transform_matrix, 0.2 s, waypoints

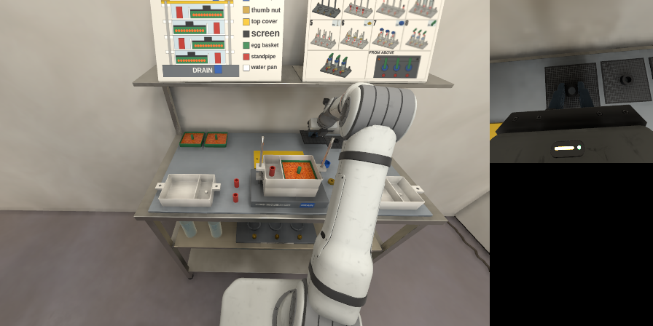R 757 -167 72, 53 2 -85, 2 -100 -1, 25. Base. Head 1 43. Camera 7 152 572, 73 2 -68, 2 -100 0
matrix: 0.848 0.016 0.530 0.757 0.009 -1.000 0.016 -0.167 0.530 -0.009 -0.848 0.072; gripper: 0.025
base: 0.000 0.000 0.000
head: 0.025 0.752

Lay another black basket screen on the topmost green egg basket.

matrix: 0.842 0.016 0.539 0.747 0.009 -1.000 0.015 -0.159 0.539 -0.008 -0.842 0.084; gripper: 0.000
